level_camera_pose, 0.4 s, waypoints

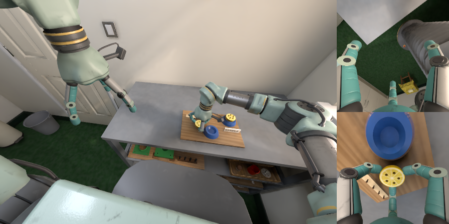R 181 541 388, 0 100 0, -92 0 -38, 49, tips 0 -34 137, 27 15 133, -27 15 133. L -181 225 236, 0 100 0, 98 0 -21, 142, tips 0 82 147, 71 -41 147, -71 -41 147. Base. Camera 1430, 0 74 67, 100 0 0
R545635347500600500408500462049t500500500i500500500m500500500 L455556309500600500598500479142t500500500i500500500m500500500 B500500500

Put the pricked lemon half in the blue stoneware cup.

R545633347500600500408500462033t500504497i494497498m505498498
